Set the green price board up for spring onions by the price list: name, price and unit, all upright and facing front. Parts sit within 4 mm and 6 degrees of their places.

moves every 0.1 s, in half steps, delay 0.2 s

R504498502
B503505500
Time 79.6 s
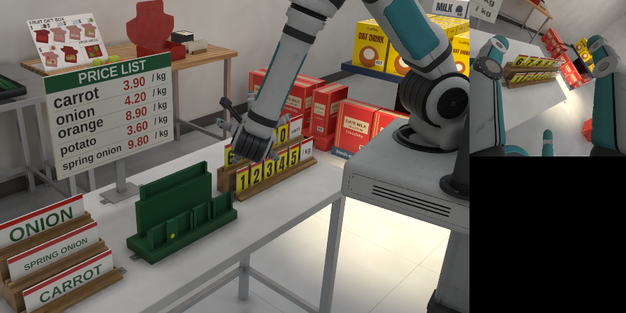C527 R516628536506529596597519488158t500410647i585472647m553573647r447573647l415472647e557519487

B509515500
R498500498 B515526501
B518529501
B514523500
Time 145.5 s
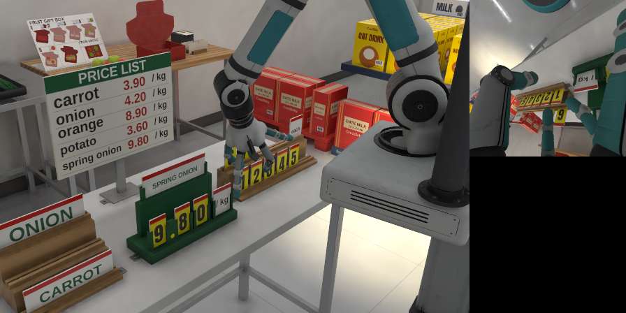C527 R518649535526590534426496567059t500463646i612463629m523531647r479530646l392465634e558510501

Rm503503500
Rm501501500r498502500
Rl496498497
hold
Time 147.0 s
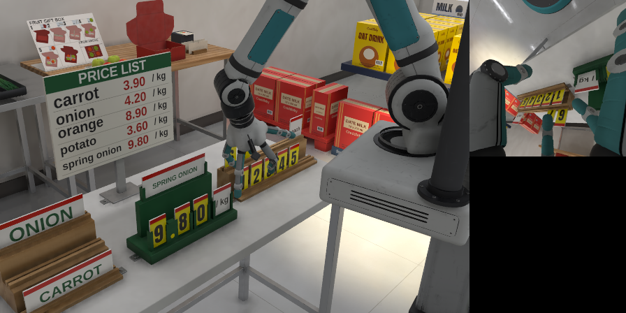C527 R518649534526590534426496568080t500452647i612463629m528539647r472539646l388463629e559509501

done
